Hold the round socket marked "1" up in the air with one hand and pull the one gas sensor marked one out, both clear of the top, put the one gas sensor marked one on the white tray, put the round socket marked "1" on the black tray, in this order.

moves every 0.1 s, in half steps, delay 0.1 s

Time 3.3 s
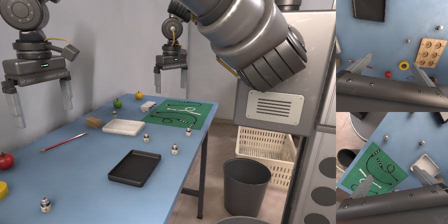C520 R505556457500600500419500441110e539444493 L432547369500600500457500410110e474461325

R536530473500542500500e486510487
R536530472498542501500e481514486
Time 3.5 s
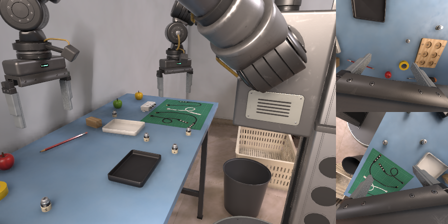C520 R508559454500600501412500453110e538445491 L432547369500600500457500410110e474461325

R538534473500542500500e479516483
R536538473500542500500e476520480
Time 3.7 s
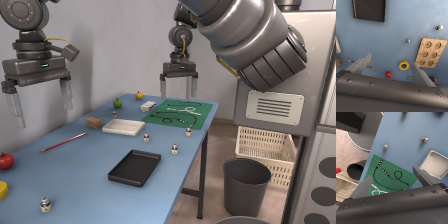C520 R512562452500600500406500467110e536446490 L432547369500600500457500410110e474461325

R536548473499542498500e469528474
R533552475500540500500
